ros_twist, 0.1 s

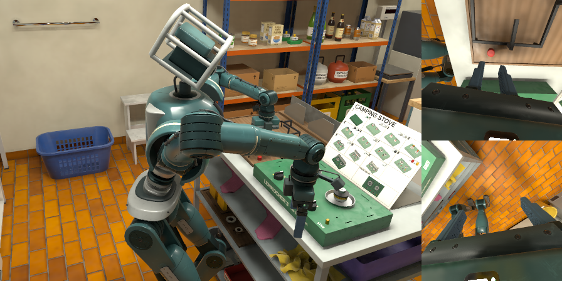R 388 -304 1036, 0 0 -100, 0 -100 0, 110. L 314 362 918, 0 -1 -100, 94 33 -1, 29. Base. Camera 232 -1126 1662, -9 89 -45, 99 12 4

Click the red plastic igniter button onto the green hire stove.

right_twist: {linear: {x: 0.000, y: 0.000, z: 0.000}, angular: {x: 0.00, y: 0.00, z: 0.00}}
right_gripper: {position: 0.110}
left_twist: {linear: {x: 0.001, y: 0.009, z: -0.113}, angular: {x: 0.00, y: 0.00, z: 0.00}}
left_gripper: {position: 0.029}
cmd_vel: {linear: {x: 0.000, y: 0.000}, angular: {z: 0.00}}
